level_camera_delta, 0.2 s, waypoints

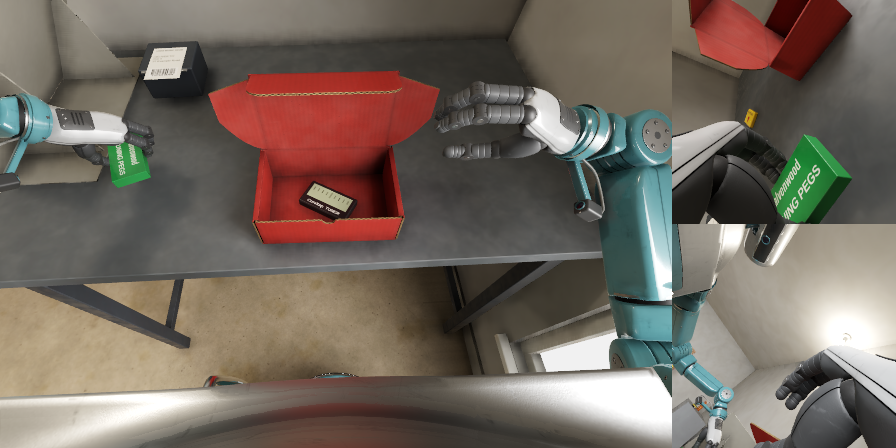R 139 281 286, -90 40 15, -42 -90 -12, 47, tips 15 16 124, 21 78 125, 4 78 125. L -383 441 404, -15 93 33, -91 0 -41, 53, tips 15 -11 124, 21 -79 125, 4 -79 125. Base. Camera 1369, 0 86 50, 100 0 0

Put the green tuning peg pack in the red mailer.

R500500500500500500501t500500500i500500500m500500500 L519493488500504500485t500489499i500507499m500504499 B500500500
